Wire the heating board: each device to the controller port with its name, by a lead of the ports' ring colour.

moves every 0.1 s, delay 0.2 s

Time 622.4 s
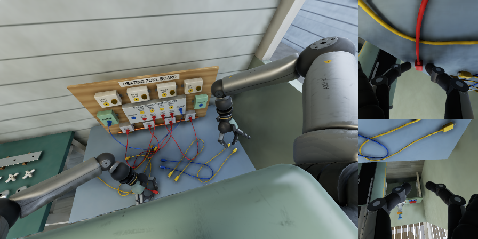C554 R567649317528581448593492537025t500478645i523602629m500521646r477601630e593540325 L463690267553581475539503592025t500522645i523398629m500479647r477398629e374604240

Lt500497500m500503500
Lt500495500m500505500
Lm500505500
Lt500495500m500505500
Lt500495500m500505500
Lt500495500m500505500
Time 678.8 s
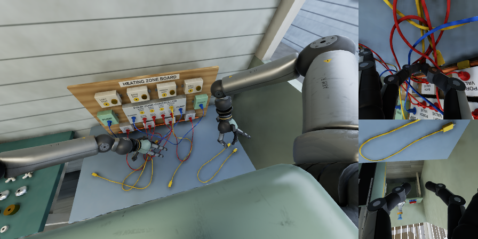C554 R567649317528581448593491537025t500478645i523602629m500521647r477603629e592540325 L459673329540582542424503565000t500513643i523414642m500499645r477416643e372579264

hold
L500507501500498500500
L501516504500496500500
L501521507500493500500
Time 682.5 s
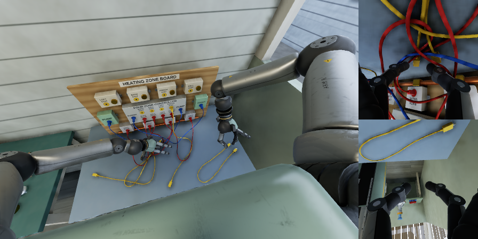C554 R567649317528581448593491537025t500478645i523602629m500521647r477603629e592540325 L461686337530582549412503548030t500524645i523397629m500477647r477398629e380589269

L501500500500501499500t500498500m500502500
L507500507501505499500t500497499m500505498
L512500515501508500500t500488496i500504503m500519493r500504503
L510501515500506501500t500498500i500501500m500501500r500499500
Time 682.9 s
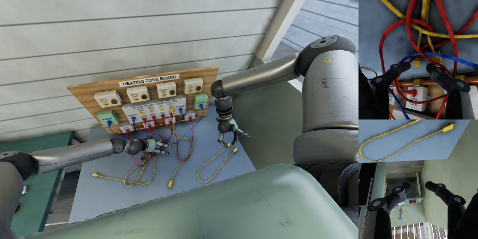C554 R567649317528581448593491537025t500478645i523602629m500521647r477603629e592540325 L461686338531582549413504549027t500523645i523397629m500479647r477398629e380589269

L507504510t500493498i500502502m500509497r500501501
L503506505t500504502i500497498m500492503r500498498
L500507500t500505502m500493503r500499499
L498506496i500499499
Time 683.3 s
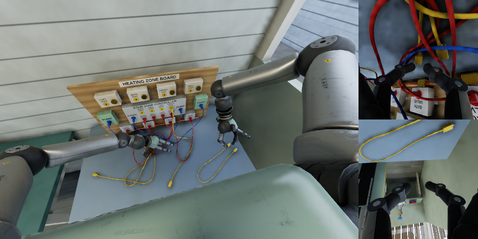C554 R567649316528581448593491537025t500478645i523602629m500521647r477603629e592540325 L465687343534582547417503555011t500517643i523399630m500489644r477399630e384590273

L498504494t500504502m500494502
L497502492
L496502490
L495502490i500498498m500498500
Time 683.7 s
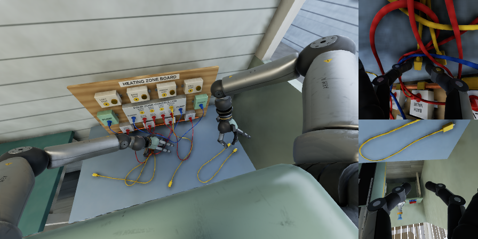C554 R567649317528581448593491537025t500478645i523602629m500521647r477603629e592540325 L465689342534582547417503555025t500523646i523399630m500480647r477398629e384591272

L495502491
L496501493t500499499m500499500
hold
Lt500498499
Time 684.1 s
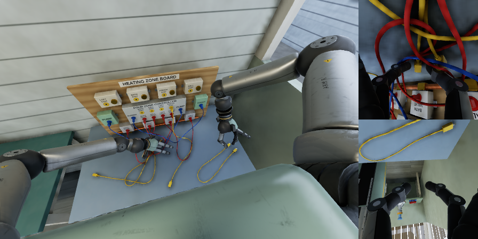C554 R567649317528581448593491537025t500478645i523602629m500521647r477603629e592540325 L463690340534581547416503555026t500523646i523399631m500479647r477398629e383591271

hold
Lm500501500
hold
hold
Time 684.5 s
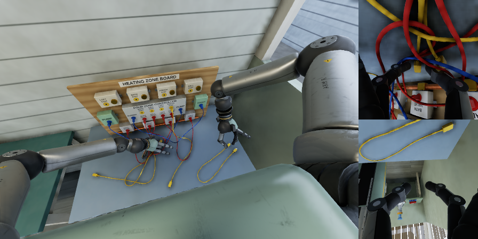C554 R567649317528581448593491537025t500478645i523602629m500521647r477603629e592540325 L463690339534581547416503555025t500522645i523399631m500479647r477398629e382591270

L499502497t500499499
L499503497t500497500i500498498m500502500
Lt500495500m500505500
Lm500505500
Lt500495500m500505500
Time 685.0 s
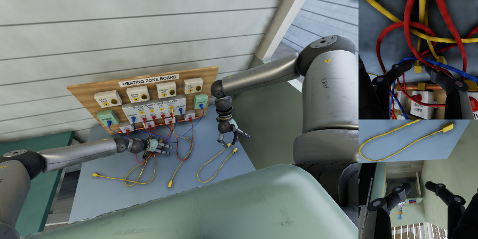C554 R567649317528581448593491537025t500478645i523602629m500521647r477603629e592540325 L463690340534581547416503555021t500521645i523399631m500481647r477398629e383591270

L499502497t500495500m500505500
Lt500495500m500505500
Lt500494500m500503500
Lt500491496i500498498m500513494r500501501
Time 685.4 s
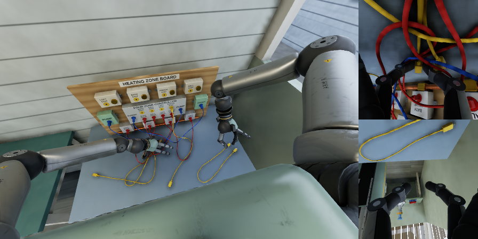C554 R567649317528581448593491537025t500478645i523602629m500521647r477603629e592540325 L463690339534581547416503555012t500517645i523400631m500487647r477398629e383591270

Lt500476487i500501501m500536478r500504504
Lt500464476i500504503m500550459r500506505
Lt500462473i500506505m500552453r500506505
Lt500463474i500507505r500506505
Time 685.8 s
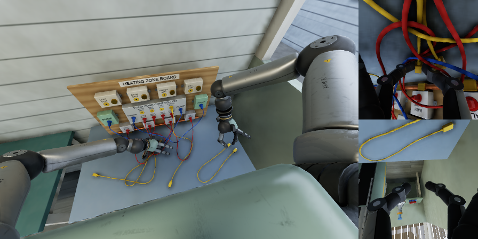C554 R567649317528581448593491537025t500478645i523602629m500521647r477603629e592540325 L463690339534581547417503555008t500514645i523400632m500488646r477398630e383591270

Li500506505m500552454r500506505
Lt500464475i500506504r500507505
Li500506504
L499499497
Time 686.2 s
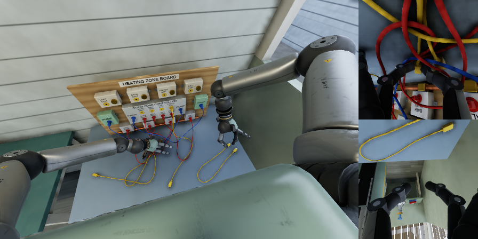C554 R567649317528581448593491537025t500478645i523602629m500521647r477603629e592540325 L463690339534581547417503555006t500512644i523408637m500488646r477405636e383591270

L498492496i500505503r500504503
L497484494r500505503
L497475489t500466477i500503502m500550457r500504502e488485497
L498469484t500470482i500505503m500546466e486482495
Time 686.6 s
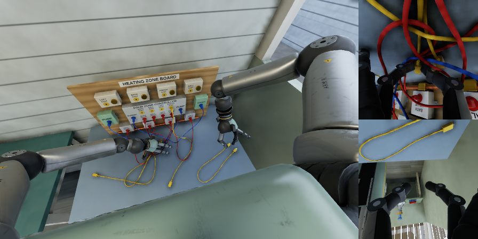C554 R567649317528581448593491537025t500478645i523602629m500521647r477603629e592540325 L463689338534582547417503555006t500512644i523413641m500488646r477411640e382591270

L498464481t500475486i500506503m500540474r500505503e484481492
L499461481t500480491i500503502m500533482r500506503e485481492
L501459484t500477488i500501500m500538476r500504502e487480495
L502460489t500473485i500499499m500543471r500500499e491482498
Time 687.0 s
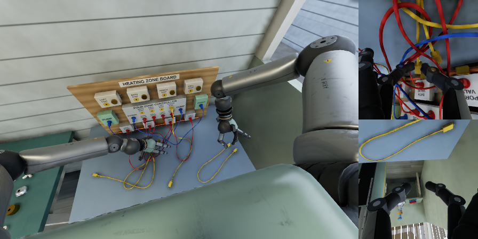C554 R567649316528581448593491537025t500478645i523602629m500521647r477603629e592540325 L462677333534581547416503555007t500512644i523418644m500488646r477416643e376584267

L502467493t500469481i500497498m500546464r500500499e495484501
L502475496t500466478i500500499m500550459r500501500e497487503
L502486498t500463475i500501500m500552453r500503501e498492503
Li500503501
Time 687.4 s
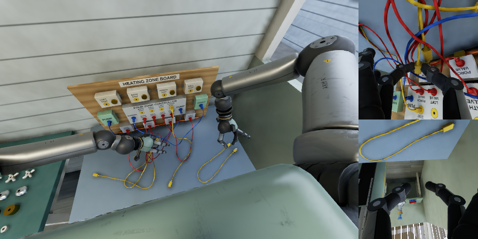C554 R567649317528581448593491537025t500478645i523602629m500521647r477603629e592540326 L463660328534581547416503555007t500513644i523418644m500488647r477420644e371576265

L501499499t500464475i500504502
hold
L500499499
hold
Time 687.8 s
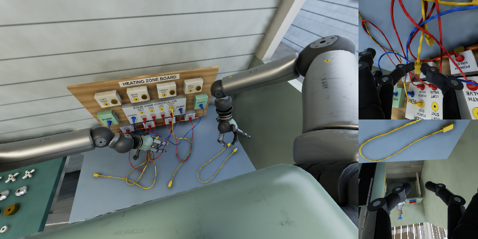C554 R567649317528581448593491537025t500478645i523602629m500521647r477603629e592540325 L463657327534582547417503555006t500512644i523420644m500488647r477422645e371574266

hold
hold
hold
L501492499
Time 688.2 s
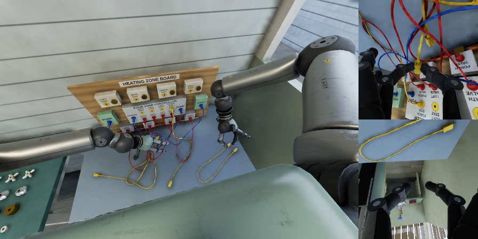C554 R567649317528581448593491537025t500478645i523602629m500521647r477603629e592540325 L463657327534582547417503555006t500512644i523423645m500488647r477423645e371574266

L503483500500498499500
L509475509499487496500
L516471519498476493500
L519474530498468491500
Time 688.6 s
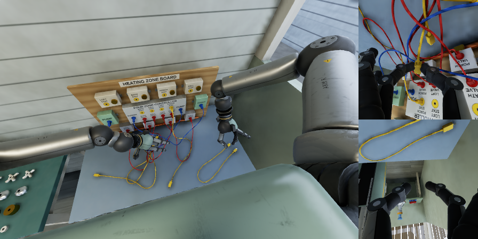C554 R567649317528581448593491537025t500478645i523602629m500521647r477603629e592540325 L464654328534581547416503554006t500512644i523423645m500488647r477423645e371573267

L521479539499465490500e541498543
L518485542500468491500
L514488541501474493500
L507493531501484496500
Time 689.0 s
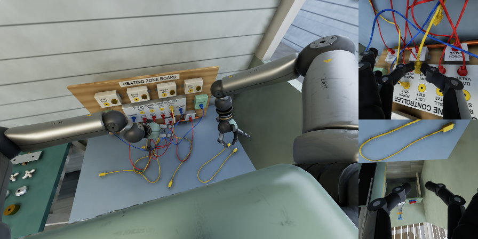C554 R567649317528581448593491537025t500478645i523602629m500521647r477603629e592540325 L472642343519578559402518508006t500512644i523423646m500488647r477423645e388571285

L501496520
L498498509
hold
hold
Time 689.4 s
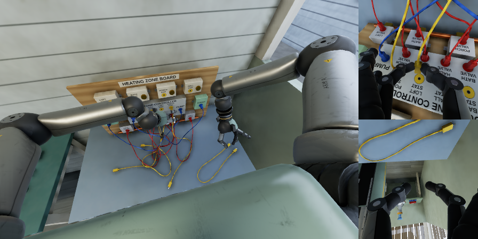C554 R567649316528581448593491537025t500478645i523602629m500521647r477603629e592540325 L474640355511577562403523489006t500512644i523423646m500488647r477423645e394572289

hold
hold
hold
hold
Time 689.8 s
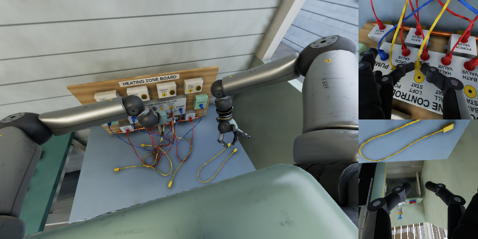C554 R567649316528581448593491537025t500478645i523602629m500521647r477603629e592540325 L475639356511577563403523489006t500512644i523423646m500488647r477423645e394572290

hold
hold
hold
hold
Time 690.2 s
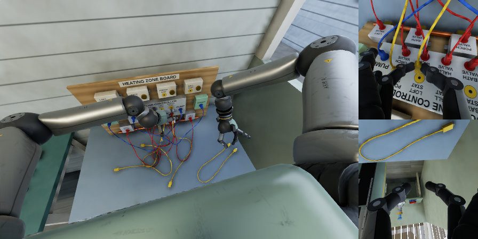C554 R567649316528581448593491537025t500478645i523602629m500521647r477603629e592540325 L475640356511577563403523489006t500512644i523423646m500488647r477423645e394572290

L498497503495501498500
L496494508490501497500
L494493511489501497500
L495493511489501497500
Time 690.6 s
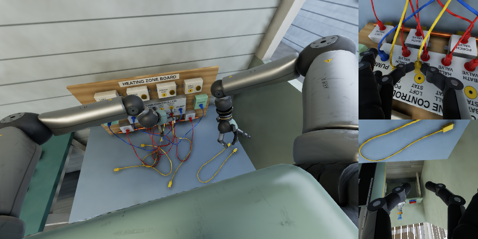C554 R567649316528581448593491537025t500478645i523602629m500521647r477603629e592540325 L475639356513579560403524489006t500512644i523423646m500488647r477423645e394571290

L495495509492501498500
L496497507496501499500
L498498505499500499500
L498498504
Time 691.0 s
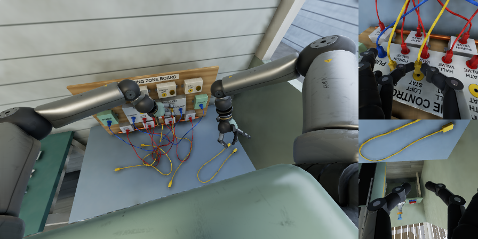C554 R567649316528581448593491537025t500478645i523602629m500521647r477603629e592540325 L472637361517587547404526487006t500512644i523423646m500488647r477423645e396568291

L498498504
L498499504e503497502
L498499506e504495503
L497500507e503498502
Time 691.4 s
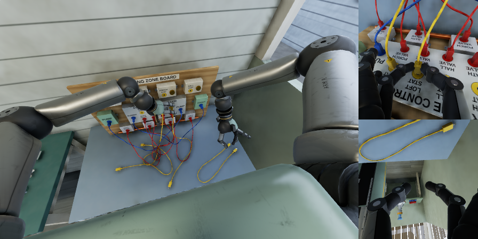C554 R567649316528581448593491537025t500478645i523602629m500521647r477603629e592540325 L472637363518587546404526487006t500512644i523423646m500488647r477423645e396567292

L497500508
L497500510
L496501512
L496501513
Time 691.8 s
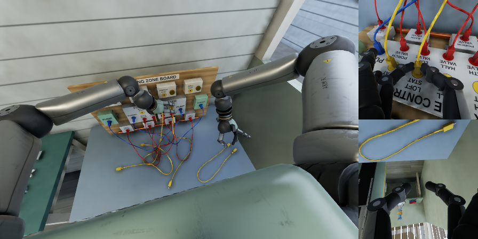C554 R567649317528581448593491537025t500478645i523602629m500521647r477603629e592540326 L472637365518587546404526487006t500512643i523423646m500488647r477423645e396567293

hold
hold
hold
L497500505
